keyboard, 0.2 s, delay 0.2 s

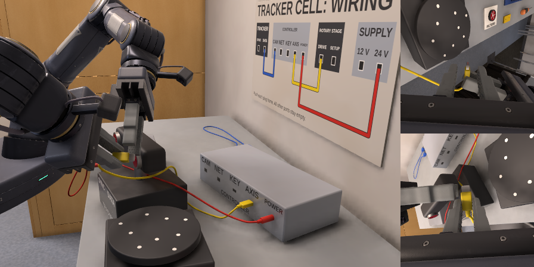R -140 205 523, 34 67 66, -1 71 -71, 15. L -114 192 546, 0 71 -71, -2 -71 -71, 30. Base. Camera 415, 0 30 95, 100 0 0

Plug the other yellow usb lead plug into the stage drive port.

R> a19 f26 s6 k11 q3 l1 x15 L> d13 r11 w51 i13
